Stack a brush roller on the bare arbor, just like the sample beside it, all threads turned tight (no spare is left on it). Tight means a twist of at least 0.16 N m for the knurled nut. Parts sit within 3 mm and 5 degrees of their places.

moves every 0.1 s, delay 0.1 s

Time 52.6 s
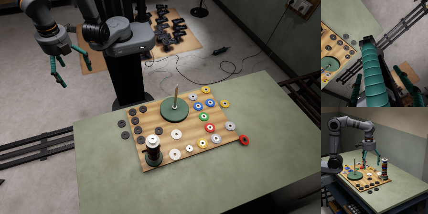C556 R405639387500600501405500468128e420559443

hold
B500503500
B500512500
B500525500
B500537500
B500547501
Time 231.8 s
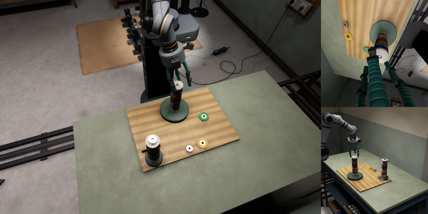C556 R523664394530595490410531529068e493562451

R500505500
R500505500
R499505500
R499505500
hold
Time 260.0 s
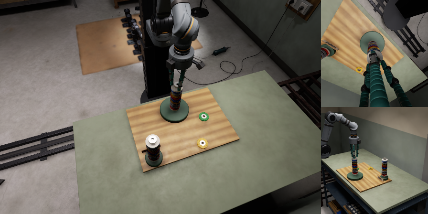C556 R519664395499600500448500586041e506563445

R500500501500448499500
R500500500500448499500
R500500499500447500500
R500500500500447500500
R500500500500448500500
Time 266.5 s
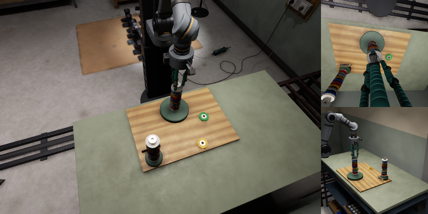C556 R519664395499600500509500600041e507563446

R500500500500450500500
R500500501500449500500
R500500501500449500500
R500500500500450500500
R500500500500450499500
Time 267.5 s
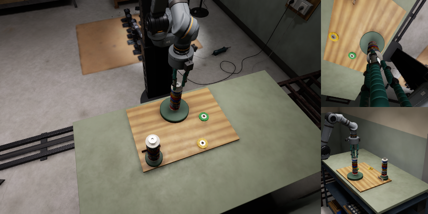C556 R519664395500600499401500484041e502564445

R500500500500450500500
R500500500500449500500
R500500500500449500500
R500500500500449500500
R500500500500450500500
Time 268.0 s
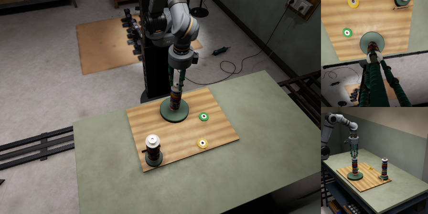C556 R519664395500600500458500409041e500565445

R500500500500450500500
R500500500500449500500
R500500500499453500486
R500500500499473500500
R500500500500497500500
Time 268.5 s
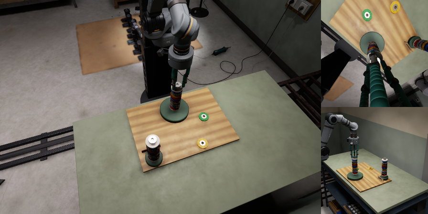C556 R519664395500600500544500410039e499565445

R500500500500522500500
R500500500501541500500
R500500500501549500500
R500500500500550500493
R500500500500550500504e499500501
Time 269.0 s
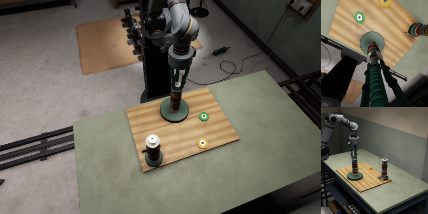C556 R519664395500600500477500403033e501564445

R500500499500549500500
R500500499500550499500
R500500499500550499500
R500500499500549499500
R500500499500549499500
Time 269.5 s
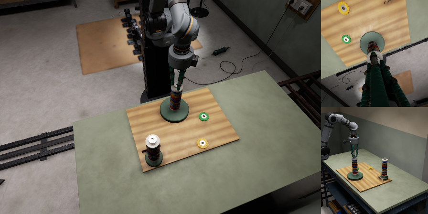C556 R519664395500600500412500452033e501564445

R500500499500550500500
R500499499500550500500
R500499499500549499500
R500499499500549499500
R500499499500550500500
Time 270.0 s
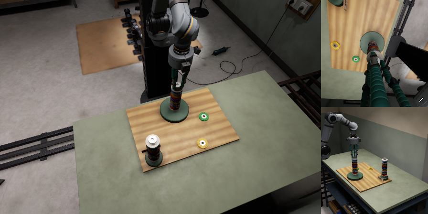C556 R519665395500600500410500543033e504563445

R500499499500550500500
R500499499500549500500
R500499499500549500500
R500499499500550500500e502500500
R500499499500548500500
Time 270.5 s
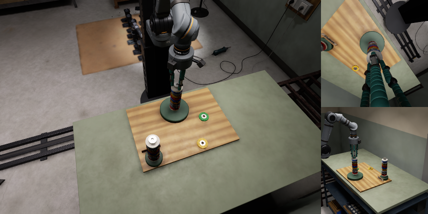C556 R519665395499600500481500598033e506563446

R500499499500536499500
R500499499500524500500
R500499499500519500500
R500499499500518500500
R500499499500519500500
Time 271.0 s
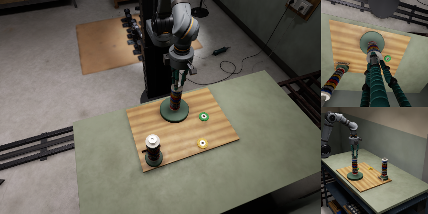C556 R519665395499600500540500592033e508563446

R500499499500519500500
R500499499500519500500
R500499499500517500500
R500500500500499500500
hold
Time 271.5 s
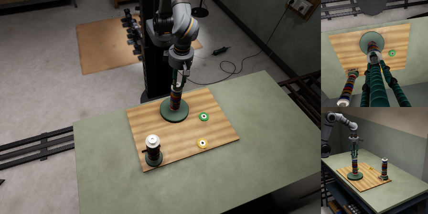C556 R519665395499600501559500580033e509563446

hold
hold
hold
R500500500500506500500
R500500500500513500500
R500500500500517500500
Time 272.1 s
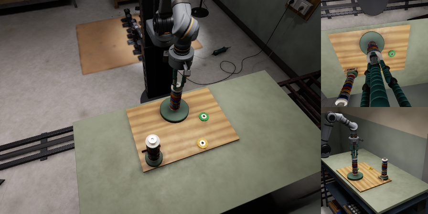C556 R519665395500600501562500579033e509562446

R500500500500518500500
R500500500500518501500
R500500500500518501500
R500500500500519500500
R500500500500518500500
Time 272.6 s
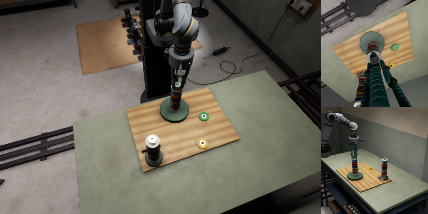C556 R519665395499600501584500553033e510562446

R500500500500513500500
hold
hold
R500500500500502500513
hold
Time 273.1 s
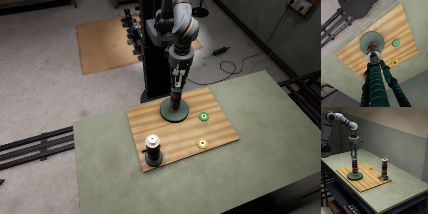C556 R519665395499600501589500545034e511562446

hold
hold
R500498500500501500524
R500489500
R500477500
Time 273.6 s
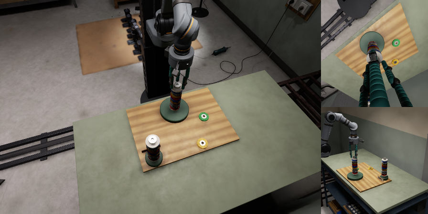C556 R519664395499600501590500543053e511562447

R500464502
R499458506
R499460513
R498466518
R499476518501499500500
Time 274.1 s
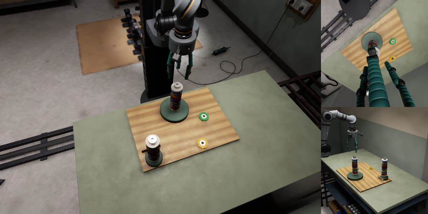C556 R518642400499600500590501543071e509560458

R499485514
R499494507
hold
hold
R500500500
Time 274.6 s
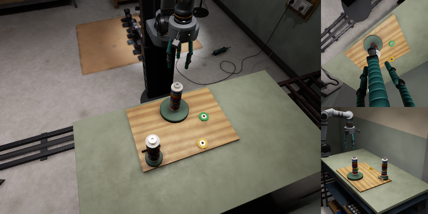C556 R518638404499600501590500543071e508559461

hold
hold
hold
hold
hold
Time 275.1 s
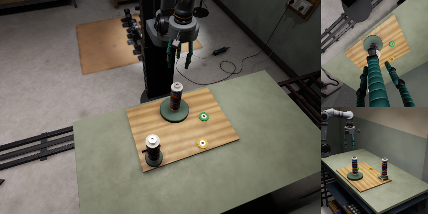C556 R518638404499600501590500543071e508559461

hold
hold
hold
hold
hold
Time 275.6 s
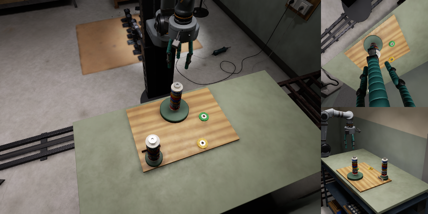C556 R518638404499600501590500543071e508559461

done
